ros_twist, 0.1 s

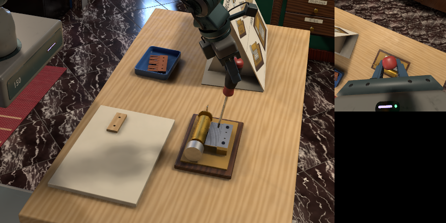R 705 8 234, 34 23 -91, 50 -86 -3, 33. Base. Camera 824 -1094 898, -20 79 -58, 96 27 4

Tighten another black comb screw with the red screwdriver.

twist: {linear: {x: -0.009, y: 0.028, z: -0.007}, angular: {x: 0.21, y: -0.29, z: 1.10}}
gripper: {position: 0.000}
cmd_vel: {linear: {x: 0.000, y: 0.000}, angular: {z: 0.00}}
